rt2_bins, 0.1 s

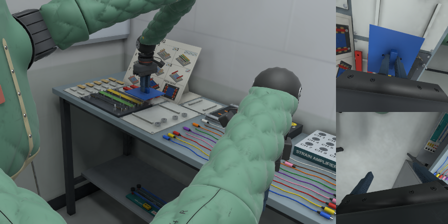R 721 -6 1072, 0 0 -100, 0 100 0, 110. L 255 908 919, 0 0 -100, -55 -84 0, 15. Base. Camera 636 -672 1500, -15 91 -39, 98 19 5

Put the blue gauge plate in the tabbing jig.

0 128 128 128 128 128 128 0 109 130 128 128 128 128 234 128 128 128
